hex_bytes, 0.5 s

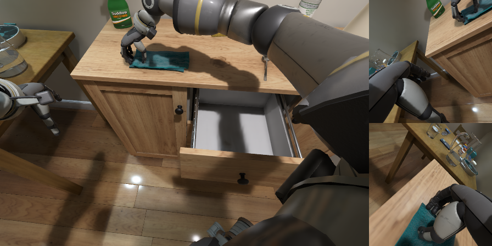R -166 365 501, 4 100 0, -100 4 7, 33, tips 13 16 104, 18 63 105, 3 62 105, -11 62 102, -23 64 92. L -301 314 234, -2 100 4, 37 4 -93, 81, tips 13 10 103, 18 -89 104, 3 -89 105, -11 -90 102, -24 -88 86. Camera 1184, 0 83 55, 100 0 0

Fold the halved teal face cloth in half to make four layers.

800801800800800800C4480085A8018007A780080079080180978F7F87FE7A18007FF800800800800800000800800800800800800800800800800800800800800800
